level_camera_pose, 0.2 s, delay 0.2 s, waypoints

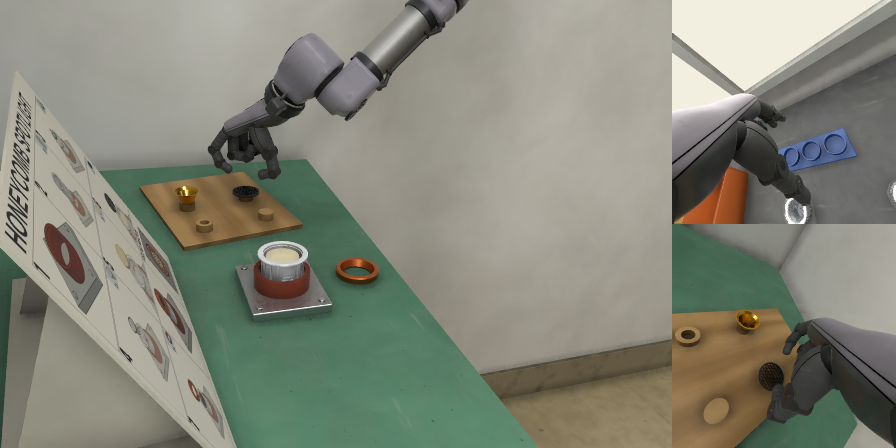R -124 389 970, 0 100 0, -89 0 45, 30, tips 16 16 108, 24 77 109, 5 44 74, -11 40 66, -27 38 59. L 162 182 -131, 0 100 0, 84 0 55, 96, tips 15 12 123, 26 -105 124, 5 -106 125, -16 -106 122, -40 -102 103. Base. Camera 437, 3 43 90, 100 -6 0
R469597492500600500411500545030t500500500i500500500m500500500r500500500l500500500 L541545217500600500584500555096t500500500i500500500m500500500r500500500l500500500 B500500500

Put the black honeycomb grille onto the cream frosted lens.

R469604492501600500411500545030t499501500i500499500 B500501500
